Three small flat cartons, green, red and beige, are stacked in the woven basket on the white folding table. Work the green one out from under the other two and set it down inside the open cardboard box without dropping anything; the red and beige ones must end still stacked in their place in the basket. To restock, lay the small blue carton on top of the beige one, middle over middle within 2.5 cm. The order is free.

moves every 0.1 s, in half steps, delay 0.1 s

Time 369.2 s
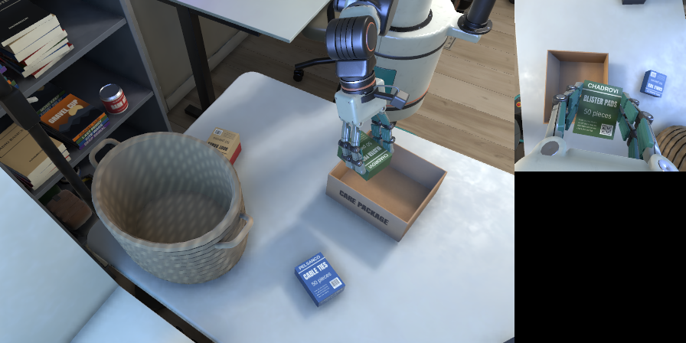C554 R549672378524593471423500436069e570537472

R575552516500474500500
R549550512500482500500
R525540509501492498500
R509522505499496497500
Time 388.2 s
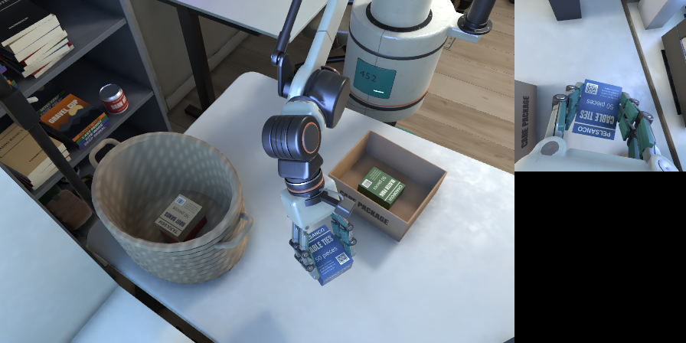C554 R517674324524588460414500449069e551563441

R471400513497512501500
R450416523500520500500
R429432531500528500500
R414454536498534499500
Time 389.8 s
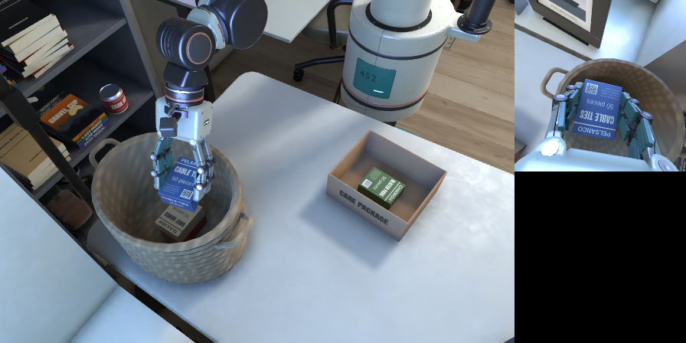C554 R446655354480588457410500543069e538555460

R437568529500526500500
R458582519500518500500
R479586511502510501500
R495570504
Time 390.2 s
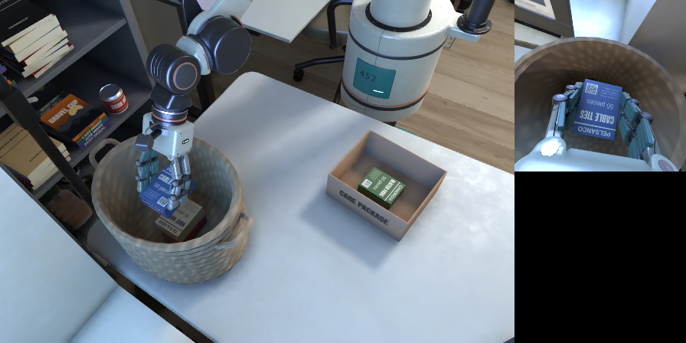C554 R436672359474588460417500556069e530564456

R501546503
R503520502500500500500
R503504502
hold
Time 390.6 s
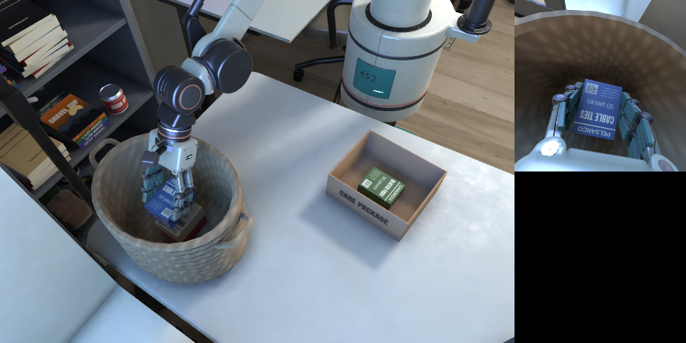C554 R436679359473588461417500556069e528567454

R502496501
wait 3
R504496500
hold
hold
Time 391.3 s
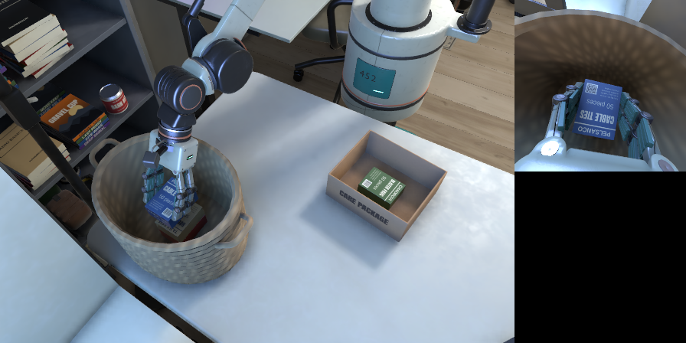C554 R436679359473588461417500556069e528567454

hold
R502512501
R500528500
R500534500
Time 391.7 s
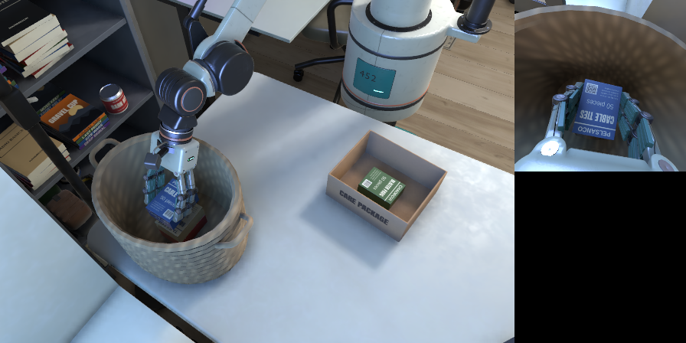C554 R436683359473588461417500556069e527569453

R501530503
R502522504
R502516501500500500525
hold
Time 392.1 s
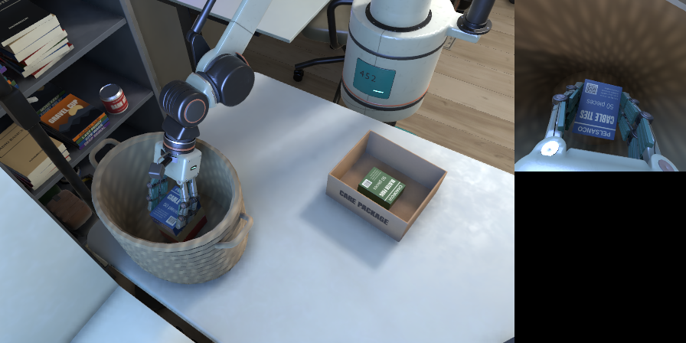C554 R436689359473588461417500556069e526572452

R502500501
hold
hold
hold
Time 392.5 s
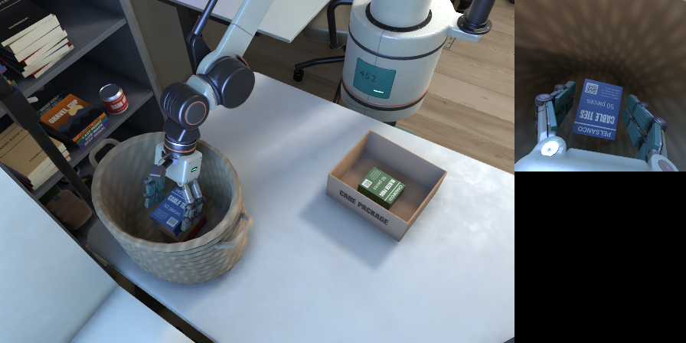C554 R436689359473588461417500556094e526572452

R502472501
R503446502
R509420508
R515404514
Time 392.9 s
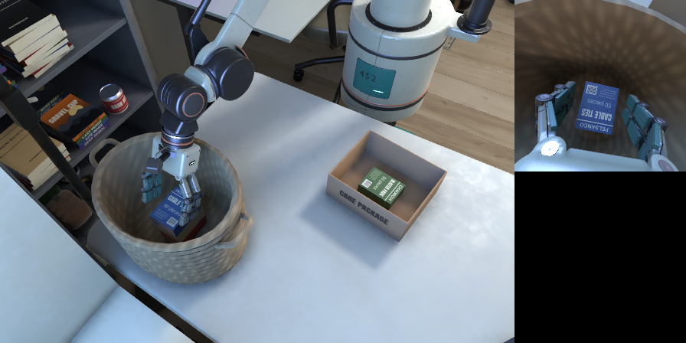C554 R436682359473588461417500556094e527569453

R526398526
R536404536
R547414550
R558428559
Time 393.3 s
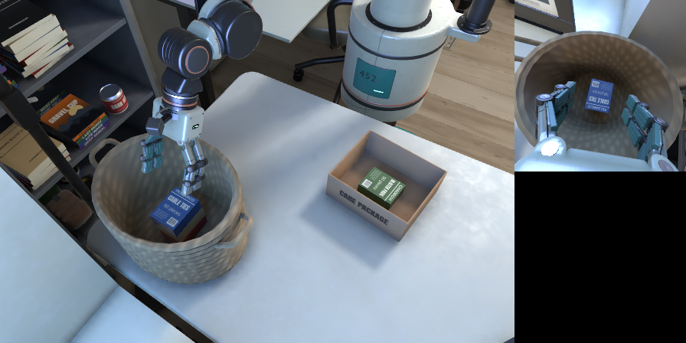C554 R444659367473588461417500556094e539552465

R564438563
R563446562
R550458549
R533472534
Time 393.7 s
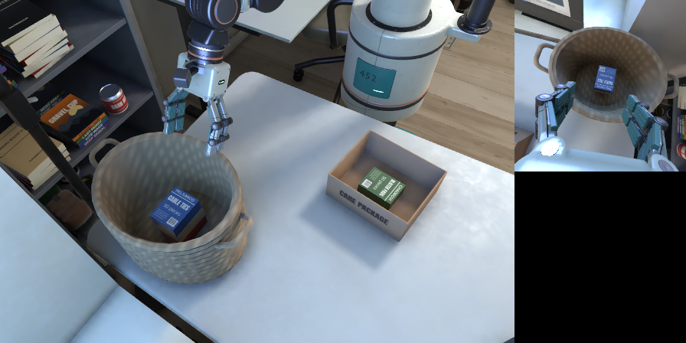C554 R457647380473588461417500556094e552540477

R517486518
hold
hold
hold
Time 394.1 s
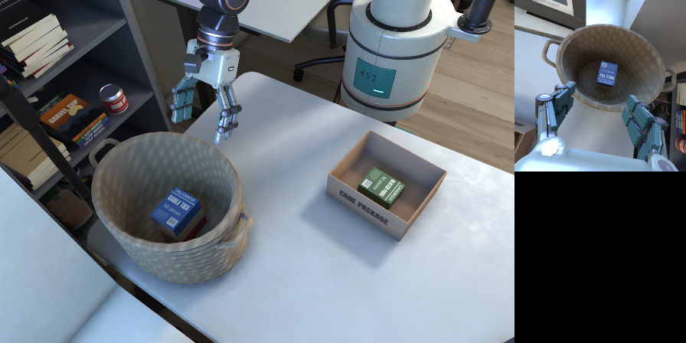C554 R459646381473588461417500556094e554538479

hold
hold
hold
hold
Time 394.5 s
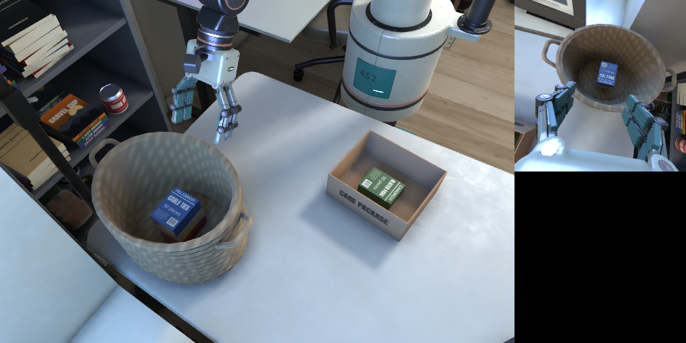C554 R459646382473588461417500556094e554538479

hold
hold
hold
hold
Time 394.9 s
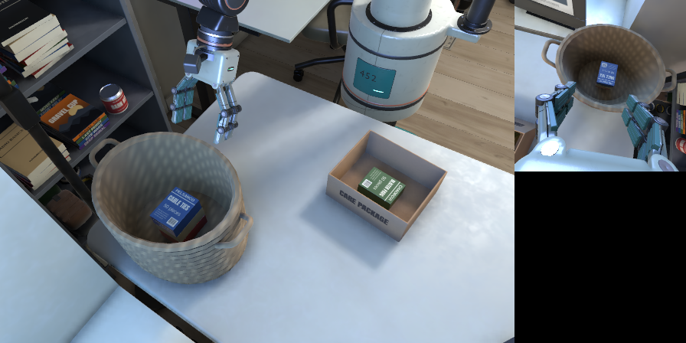C554 R459646382473588461417500556094e554538479

done
